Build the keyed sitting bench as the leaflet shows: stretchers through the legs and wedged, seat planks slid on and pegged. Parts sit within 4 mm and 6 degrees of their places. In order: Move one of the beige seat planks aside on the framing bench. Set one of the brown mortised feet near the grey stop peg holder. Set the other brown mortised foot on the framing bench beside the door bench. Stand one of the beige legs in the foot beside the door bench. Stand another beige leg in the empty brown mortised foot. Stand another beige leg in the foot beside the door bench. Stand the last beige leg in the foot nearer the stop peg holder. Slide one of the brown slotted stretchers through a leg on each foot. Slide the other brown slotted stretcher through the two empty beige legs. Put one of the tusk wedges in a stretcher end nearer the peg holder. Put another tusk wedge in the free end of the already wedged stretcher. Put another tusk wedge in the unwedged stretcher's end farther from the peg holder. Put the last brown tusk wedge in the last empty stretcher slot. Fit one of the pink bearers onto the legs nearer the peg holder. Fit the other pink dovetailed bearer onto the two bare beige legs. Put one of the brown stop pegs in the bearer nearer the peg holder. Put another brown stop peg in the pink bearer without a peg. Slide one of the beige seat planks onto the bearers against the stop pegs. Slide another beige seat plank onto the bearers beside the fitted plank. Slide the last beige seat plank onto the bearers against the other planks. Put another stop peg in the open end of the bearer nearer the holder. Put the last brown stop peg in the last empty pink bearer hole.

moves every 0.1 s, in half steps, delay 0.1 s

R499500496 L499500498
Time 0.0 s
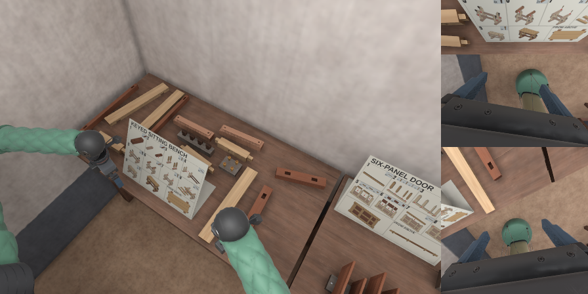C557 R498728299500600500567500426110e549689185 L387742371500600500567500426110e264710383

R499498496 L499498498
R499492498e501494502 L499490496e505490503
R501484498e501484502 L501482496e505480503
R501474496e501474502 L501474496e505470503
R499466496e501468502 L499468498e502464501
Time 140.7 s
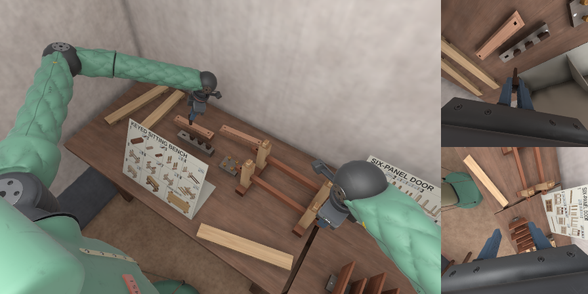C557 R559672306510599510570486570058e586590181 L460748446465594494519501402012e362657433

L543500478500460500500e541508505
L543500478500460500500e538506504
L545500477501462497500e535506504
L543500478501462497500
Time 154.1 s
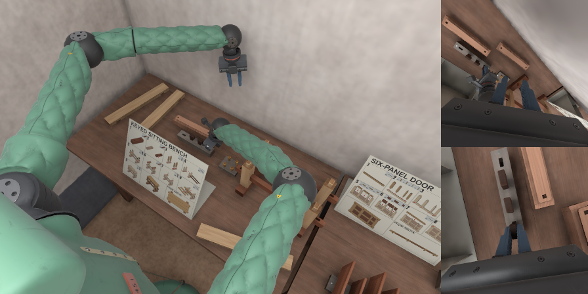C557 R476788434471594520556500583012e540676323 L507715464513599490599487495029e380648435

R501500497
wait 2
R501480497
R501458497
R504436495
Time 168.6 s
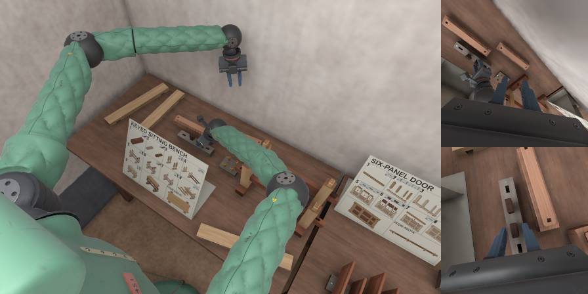C557 R466787441459587529557500582013e537683323 L507715464513599490599487495029e380648435

hold
hold
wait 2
R501478497
R502456496
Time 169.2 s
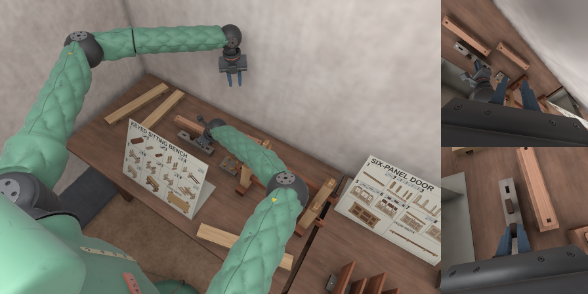C557 R465787441459587529557500582012e537682323 L507715464513599490599487495029e380648435

R507434493
R514424484
R535420469
R554424450
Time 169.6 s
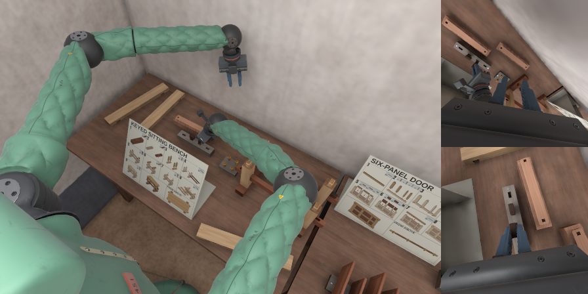C557 R467775440460587529557499582012e542673322 L507715464513599490599487495029e380648435

R567428441
R571426439
R569428440
R566430440
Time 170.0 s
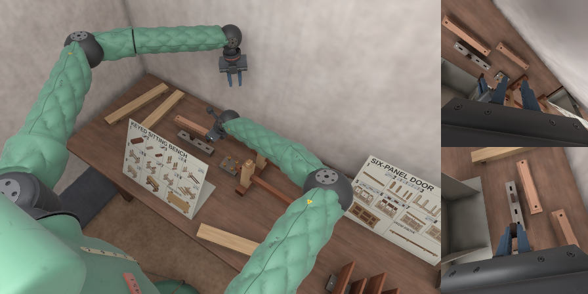C557 R481757427460587529557499582012e562656309 L508715464513599490599487495029e379648435

R568430439
R572428438
R569430440
R569430440
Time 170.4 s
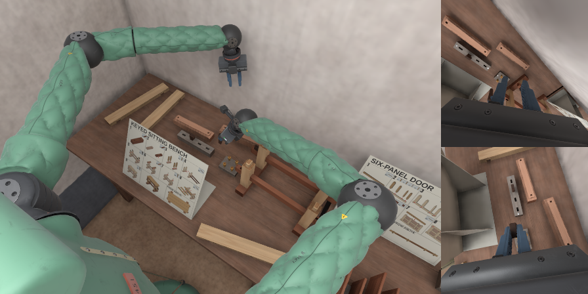C557 R496743415460587529557499582012e575645294 L507715464513599490599487495029e379648435

R570430438499500498500
R573432436e546458426
R572442434e544468423
R577448431e544478416
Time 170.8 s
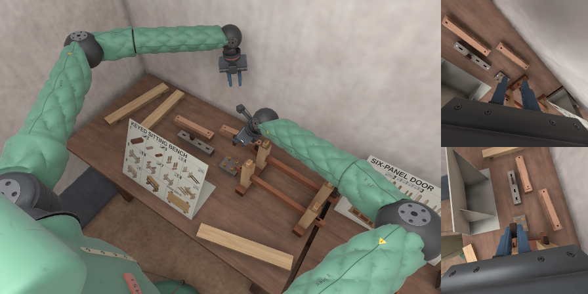C557 R511728402460587529557499582012e585635277 L508715464513599490599487495029e379647435

R582460427500502500500e542486412
R584468426
R583482425
R584490424
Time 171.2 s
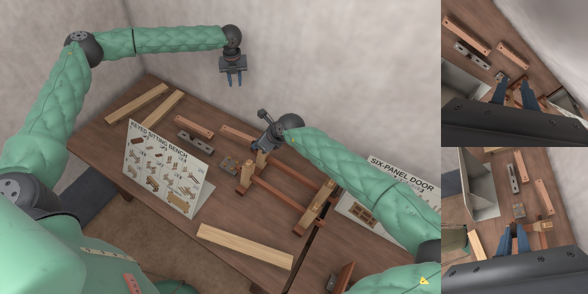C557 R528720387461587530558499581012e594632257 L508715464513599490599487495029e379648435

R584496424498502501500
R588498422
R588500422499502498500
R586500423
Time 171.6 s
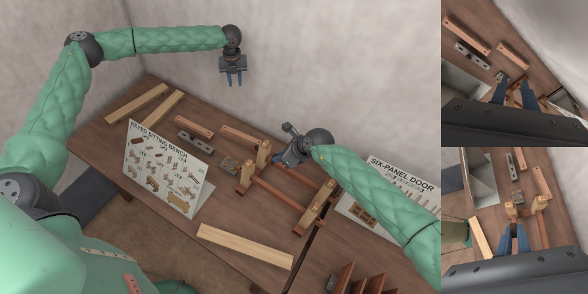C557 R544719373461587529559499581012e599634241 L508715464513599490599487495029e379648435

R586500423e513504414
R588500422
R584500424499502498500
R585502421
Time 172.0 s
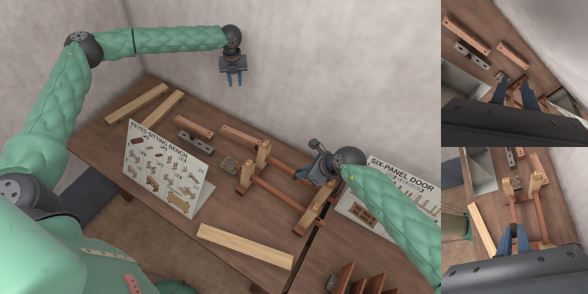C557 R564719355462587530560499580012e602635217 L508715464513599490599487495029e379648435

R586502423
R586502423
R584504424500502500500e496510434
R581510426
